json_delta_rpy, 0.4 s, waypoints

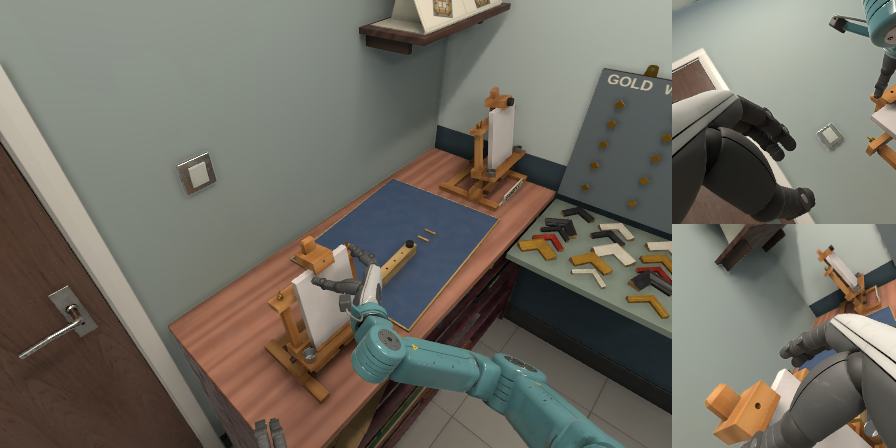R 540 -473 1125, 95 -27 -18, -27 -96 2, 93, tips 15 -7 124, 24 100 126, 6 101 125. L 473 -150 1077, 70 -58 -42, -32 27 -91, 40, tips 15 -19 124, 24 -74 125, 6 -75 125. Base. Camera 243 -1 1696, 40 -66 -64, -87 -48 -6

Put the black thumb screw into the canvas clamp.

{"right": {"position": {"x": -20.1, "y": -1.9, "z": 20.0}, "rotation": {"roll": -4.5, "pitch": 4.5, "yaw": 6.9}, "grip": 0.57, "thumb": {"thumb_x": 0.0, "thumb_y": 23.8, "thumb_z": 0.3}, "index": {"index_x": 0.0, "index_y": -18.5, "index_z": -0.6}, "middle": {"middle_x": 0.0, "middle_y": -20.5, "middle_z": -0.1}}, "left": {"position": {"x": -0.2, "y": -0.1, "z": 0.1}, "thumb": {"thumb_x": 0.4, "thumb_y": -0.4, "thumb_z": -0.1}, "middle": {"middle_x": 0.0, "middle_y": 0.6, "middle_z": -0.8}}, "base": {"forward": 0.0, "left": -0.3, "turn_left": 0.0}}
